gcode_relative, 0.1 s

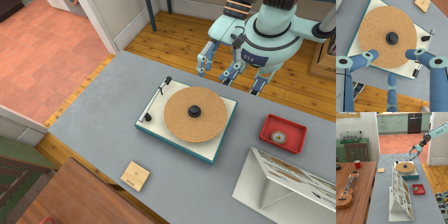R 492 -11 239, 51 -2 -86, 12 -99 9, 56, tips 0 -36 146, 31 18 146, -31 18 146. Base. Camera 801 144 625, -28 -40 -87, -63 76 -15

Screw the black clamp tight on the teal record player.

G91 G1 X-0.3 Y0.1 Z-0.2 A0.0 B-0.2 C0.1 S55.6
